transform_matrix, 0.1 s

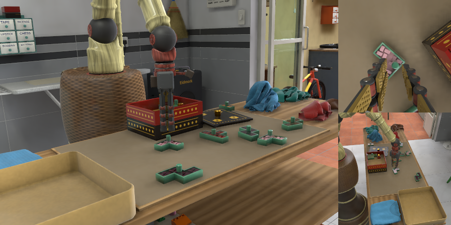R 504 -288 90, -1 1 -100, -51 86 1, 27. Base. Camera 1042 -1245 398, -47 85 -24, 88 47 -4
matrix: -0.860 -0.510 -0.006 0.504 -0.510 0.860 0.006 -0.288 0.002 0.008 -1.000 0.090; gripper: 0.027
base: 0.000 0.000 0.000

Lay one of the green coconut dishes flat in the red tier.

matrix: -0.861 -0.509 -0.007 0.505 -0.509 0.861 0.007 -0.288 0.002 0.010 -1.000 0.086
